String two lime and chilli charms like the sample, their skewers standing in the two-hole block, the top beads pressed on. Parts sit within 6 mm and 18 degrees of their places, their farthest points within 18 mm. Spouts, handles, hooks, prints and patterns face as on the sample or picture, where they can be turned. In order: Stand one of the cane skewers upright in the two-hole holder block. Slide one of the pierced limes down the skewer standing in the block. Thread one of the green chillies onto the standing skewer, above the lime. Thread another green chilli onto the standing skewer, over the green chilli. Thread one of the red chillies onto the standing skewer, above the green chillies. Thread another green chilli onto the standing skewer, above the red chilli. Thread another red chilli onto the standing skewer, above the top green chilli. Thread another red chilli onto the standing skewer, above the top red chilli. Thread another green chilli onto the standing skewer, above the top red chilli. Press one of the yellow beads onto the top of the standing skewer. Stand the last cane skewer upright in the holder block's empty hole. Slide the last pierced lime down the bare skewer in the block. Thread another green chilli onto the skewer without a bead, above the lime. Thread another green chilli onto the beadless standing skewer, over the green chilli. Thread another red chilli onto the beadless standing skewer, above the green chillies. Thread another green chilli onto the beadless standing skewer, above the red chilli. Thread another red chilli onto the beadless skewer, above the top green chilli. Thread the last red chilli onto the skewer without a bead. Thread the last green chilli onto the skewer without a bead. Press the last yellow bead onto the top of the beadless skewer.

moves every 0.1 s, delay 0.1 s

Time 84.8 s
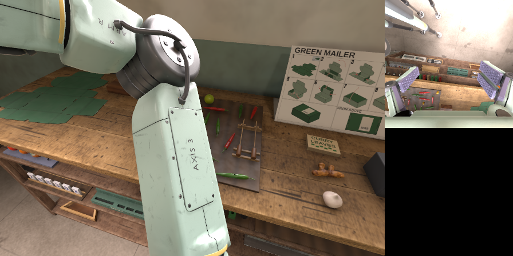C541 R425548264500600500401500515120e487527317

hold
B504500498
B515500493
B530500487
B543500481
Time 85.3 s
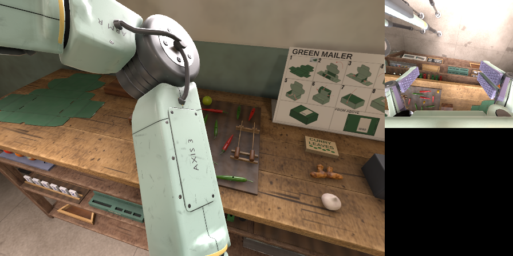C541 R425548264500600501401500515120e486527316

B552499476
B557499473
B559499473
B556499475
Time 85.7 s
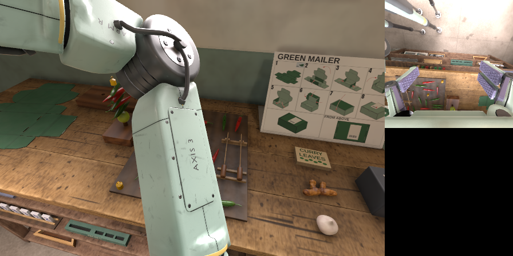C541 R425548264500600500401500515120e485527313

B550499477
B539499482
B526500488
B511500494
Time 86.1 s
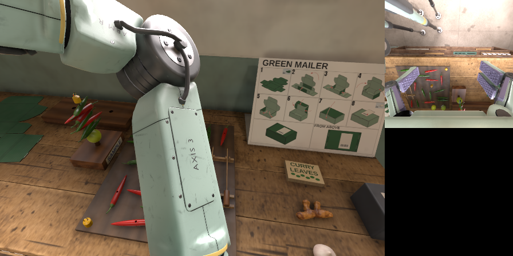C541 R425548264500600500401500515120e486527315

hold
hold
hold
hold
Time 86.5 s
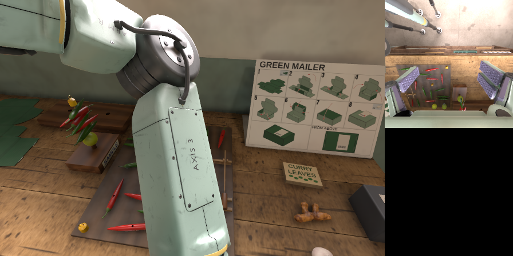C541 R425548264500600500401500515120e487527317

hold
hold
R505502503501505500460
R511505507501511500460
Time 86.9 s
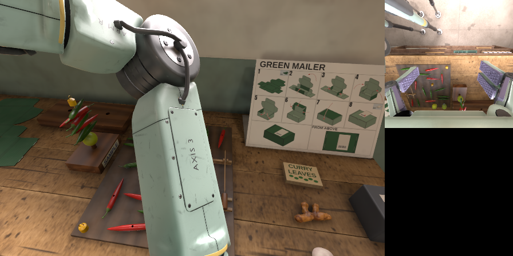C541 R425548264500600500401500516120e487527317

R519509512502519499460
R526513517503526499460
R530514519503530499460
R532515520502532498460
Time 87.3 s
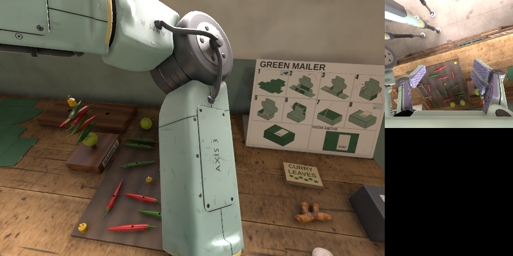C541 R435553270501600504411500547094e499526317

R531515520502532497460e534509504
R531515520503532497460e531512504
R532515520502532496460
R532514519502532496460
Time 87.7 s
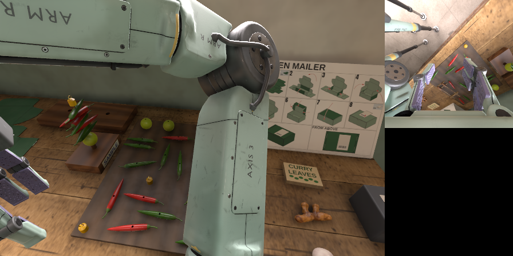C541 R449559279507600505444500583058e516529318

R532515520502532496468
R531515520501532496500
R531515520500532496500
R532515520500532496500
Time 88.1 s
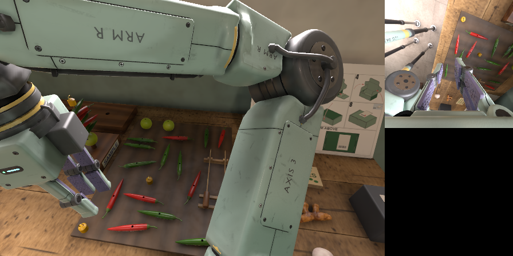C541 R462566288514599501490500600022e535530313

R532515520500532496500
R531514519500532496500
R531514519499532496500
R531515519499531497500
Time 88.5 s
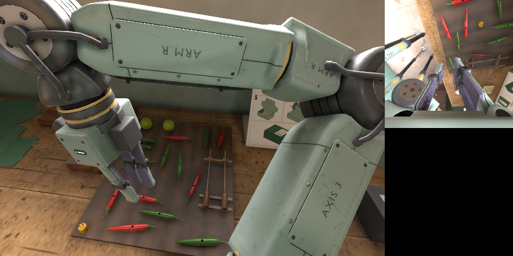C541 R477573296518598492539500592021e552532303

R530515519498531497500
R531515519498532497500
R531515519498533497500
R530514519498532497500
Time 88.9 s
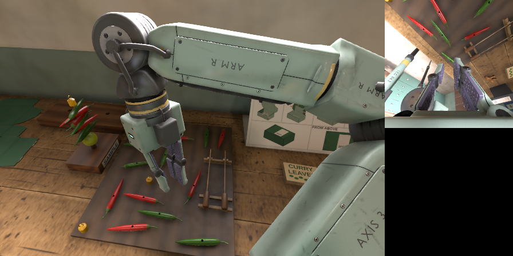C541 R490579305515597480578501563021e565535292

R530515519497531498500
R531516520497531499500
R530517519497531499500
R529519519497531499500
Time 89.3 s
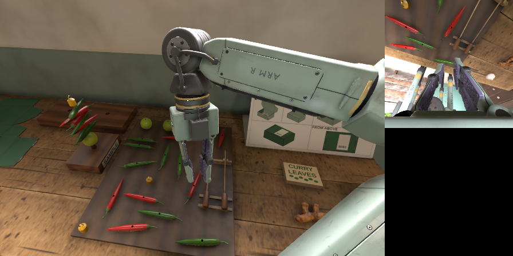C541 R504586313505595469598501519021e573537281

R527521518498524499500
R527524518499517499500
R526526516500508500500
R523526514
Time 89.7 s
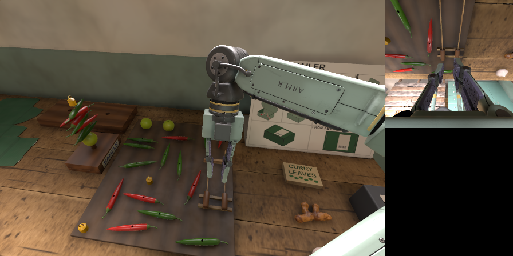C541 R516596321495594466599500486021e578541274

R515520510
R509513507
R504506503500500499500
hold
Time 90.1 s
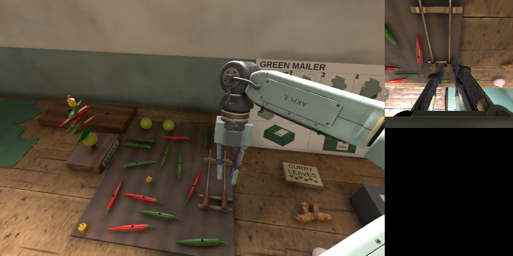C541 R522604325494594466599501486021e581547274

hold
R500500500
hold
R500503500
R500509500501499500500
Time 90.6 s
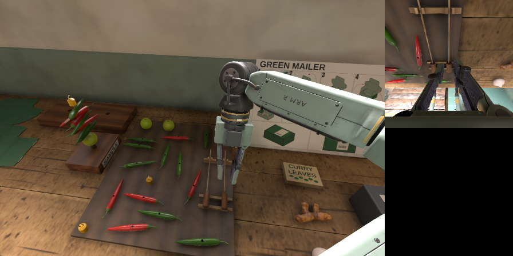C541 R522604325495594466599500485021e581547274

R500517500
R500523499
R500522500
R500517500
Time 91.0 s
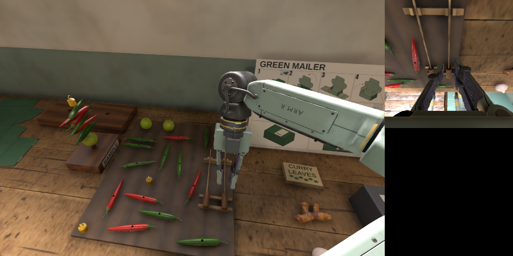C541 R522612325495594466599500486021e582551275

R500510500
hold
hold
R500500500500500500479
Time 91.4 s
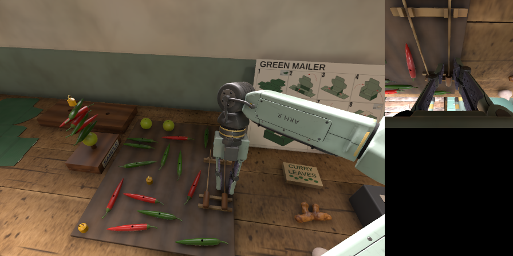C541 R522616325495594466599500486021e582552275

hold
hold
hold
hold
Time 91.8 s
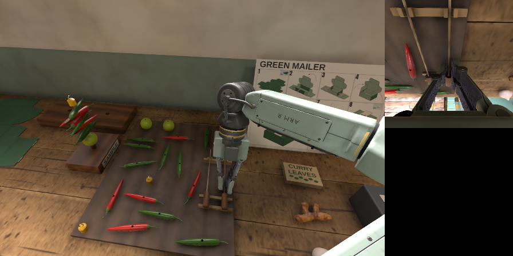C541 R522616325495594466599500486007e582552275

hold
hold
hold
hold
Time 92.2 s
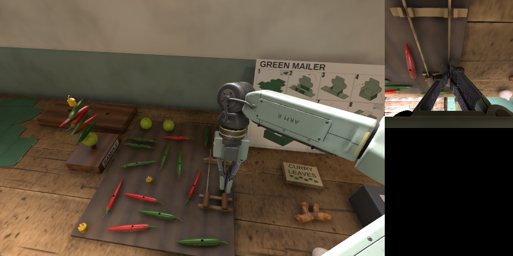C541 R522616325495594466599500486002e582552275

hold
R500493500
R500485501
R500473500
R499463501
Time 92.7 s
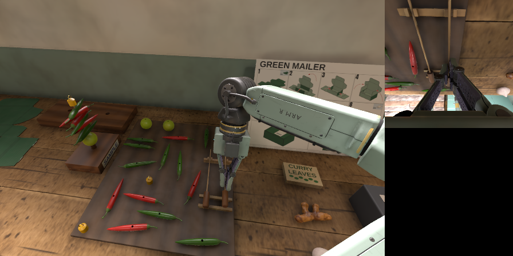C541 R522611325495594466599500486002e582551275

R492458505502498500500
R484460512506496500500
R474472520512492499500
R465483528518488499500e489498523
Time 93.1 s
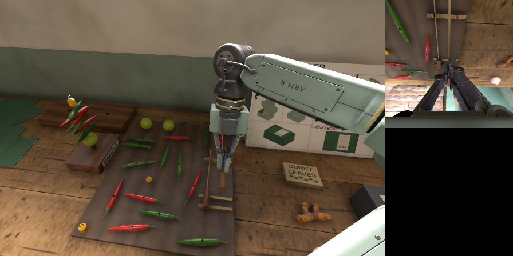C541 R518594329497596473600501491002e578543275

R458490532521486499500e490508530
R457493533521486501500e489507528
R455493535522485503500e489512529
R455493535522486504500e490518530
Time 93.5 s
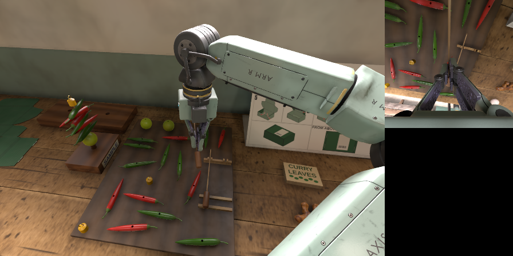C541 R500590343500600503599500512002e573543287

R456494534522486505500e489514525
R455493534522486506500e489509520
R455492534521486507500
R454492534521485509500
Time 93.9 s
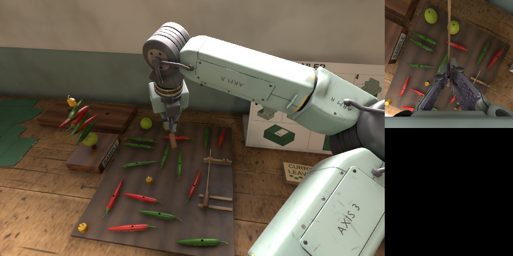C541 R480586358489594533595499532002e567548298

R454493534521485510500
R453493534520485511500
R455492533519486512500
R455493534519486513500
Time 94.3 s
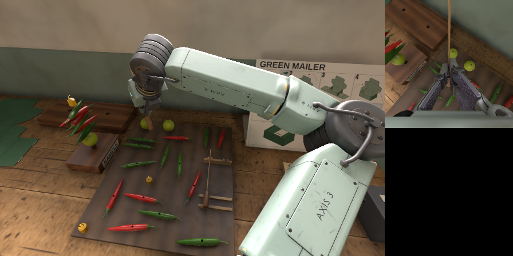C541 R460583372468578553585500552002e563554307

R454492534519485514500
R454493533517485515500
R454495533516486516500
R454497533515487516500
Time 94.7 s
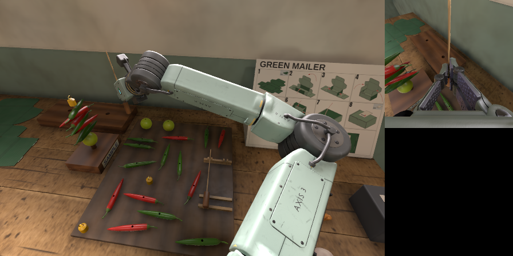C541 R440579387441554560572500570002e558567315

R459501530512490512500
R464505527507494507500
R467509525503497504500
R470510522
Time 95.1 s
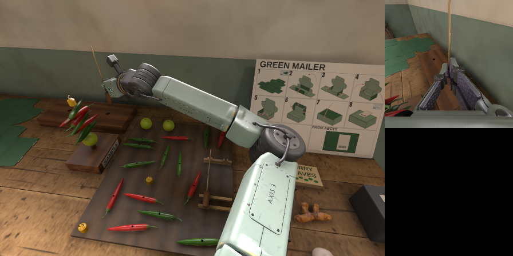C541 R422580400427535558562500579002e547580324

R477510517
R487508511
R494505505
hold
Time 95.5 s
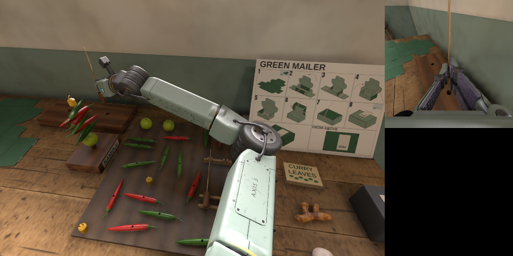C541 R414583406426534558562500579002e537583329

R500500500
hold
Re500495500
Re504480498
Re505467497
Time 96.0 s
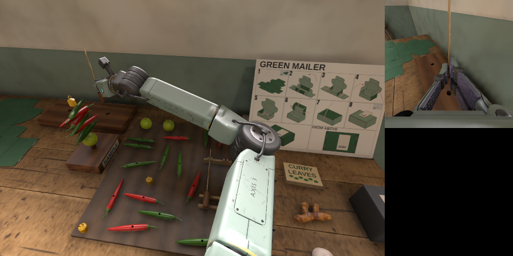C541 R414583406426534558562500579002e537582329

Re503462496
Re502459494
Re498458493
Re495460493
